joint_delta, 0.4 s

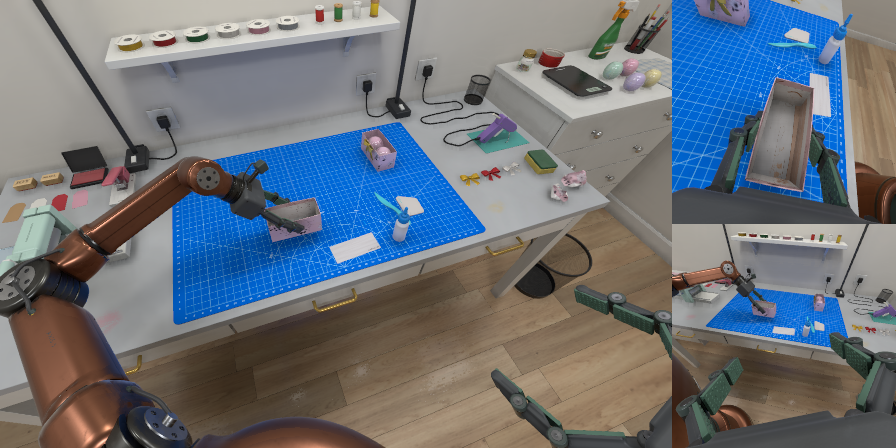R joints 64 65 14 131 -78 89 5, 443 -132 1113, 50 70 -50, 86 -43 26, 138. L joints 27 83 -7 95 -73 62 -37, 646 374 843, 45 -47 -75, -72 -69 0, 65. Torso joints 200. Camera 222 33 1488, 55 27 -79, 44 -90 0

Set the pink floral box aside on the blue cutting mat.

R500500500500499500500500 L296504671467558518384496
